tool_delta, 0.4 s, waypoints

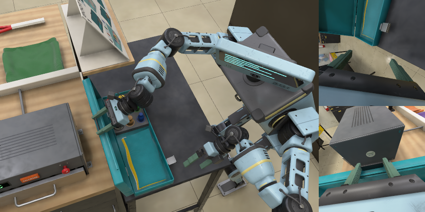R -190 1055 616, -80 53 -30, -35 -1 94, 62. L 194 1148 498, -66 70 -27, 66 71 25, 110. Base. Camera 1278, 4 83 56, 100 -5 0

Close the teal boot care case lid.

R499500496500500500495 B500500500
